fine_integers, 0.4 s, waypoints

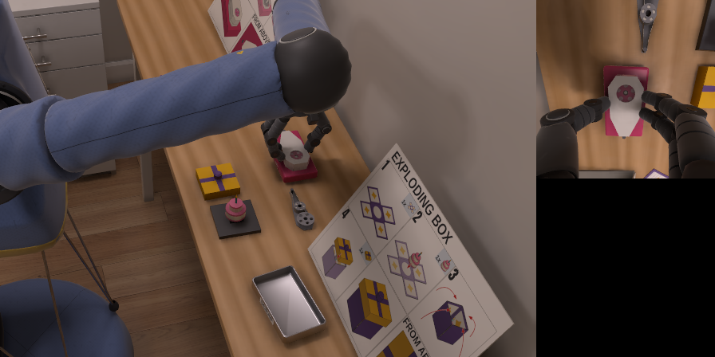R 674 7 52, -1 -2 -100, -100 -7 1, 47, tips 0 -36 176, 15 34 178, -15 33 177. Base. Camera 288 -1235 1239, 18 68 -71, 98 -20 6
67429,671,5183,22886,-21249,49,4696,0,-3573,17594,1517,3411,17779,-1517,3335,17719,0,0,0

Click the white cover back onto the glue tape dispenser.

67396,664,5317,22904,-21275,79,3223,0,-1684,17101,1517,1695,17384,-1517,1818,17365,1,8,0
